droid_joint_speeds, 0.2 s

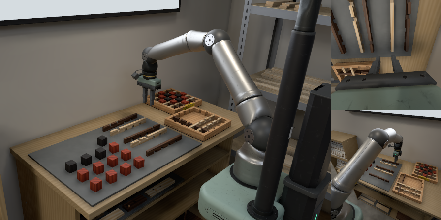R joints 24 48 25 72 -20 65 -90, 665 -108 933, -1 0 -100, 100 4 -1, 32. Torso joints 499. Camera -338 930 1530, 60 -69 -40, -74 -67 6

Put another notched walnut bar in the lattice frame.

[-0.45, 0.42, -0.03, -0.76, -0.04, 0.30, 0.18, 0.71, 0.000]
